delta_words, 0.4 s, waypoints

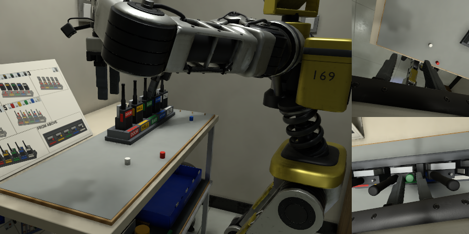R -89 240 1121, -34 94 8, 24 0 97, 25. L -148 141 668, 0 100 0, 20 0 98, 54. Base. Camera 1180, 1 28 96, 100 -4 0

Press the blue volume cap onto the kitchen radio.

R right 9 up 10 near 2 tipaway 0 open 9 L right 0 tipaway 0 B500500500
